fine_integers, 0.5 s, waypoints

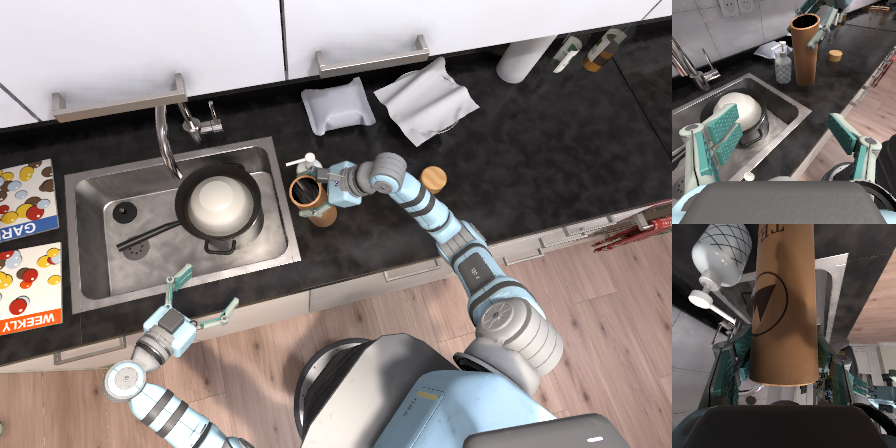R 488 -274 210, 58 33 -75, -60 79 -12, 72. L 509 12 202, 12 -90 -41, -99 -12 -2, 107. Camera 260 3 1052, 15 -30 -94, -78 -62 7
48809,-27366,20960,-8163,22777,1546,7191,50935,1211,20210,16150,-14539,10630,10696

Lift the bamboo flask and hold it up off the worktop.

49669,-15445,24034,-9442,20299,4456,6210,50360,-4711,21452,14167,-15316,9889,10699
